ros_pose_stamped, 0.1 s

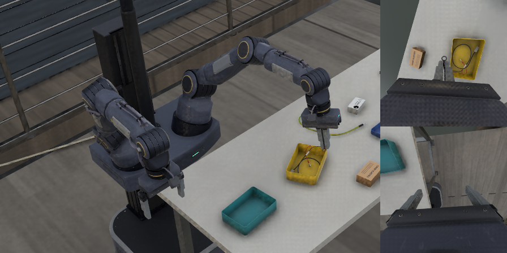R 546 -319 160, 0 0 -100, 0 -100 0, 110. L 671 221 126, 21 0 -98, -89 -41 -20, 3. Camera 1586 -902 1329, -66 45 -61, 62 77 -11
right_pose: {position: {x: 0.5459, y: -0.3191, z: 0.1597}, orientation: {x: -1.000, y: 0.000, z: 0.001, w: 0.000}}
right_gripper: {position: 0.1100}
left_pose: {position: {x: 0.6712, y: 0.2208, z: 0.1264}, orientation: {x: -0.835, y: 0.540, z: -0.089, w: 0.060}}
left_gripper: {position: 0.0034}

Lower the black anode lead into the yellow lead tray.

right_pose: {position: {x: 0.5456, y: -0.3191, z: 0.1598}, orientation: {x: -1.000, y: 0.000, z: 0.000, w: 0.000}}
left_pose: {position: {x: 0.6458, y: 0.2139, z: 0.0992}, orientation: {x: -0.838, y: 0.541, z: -0.060, w: 0.038}}
left_gripper: {position: 0.0001}
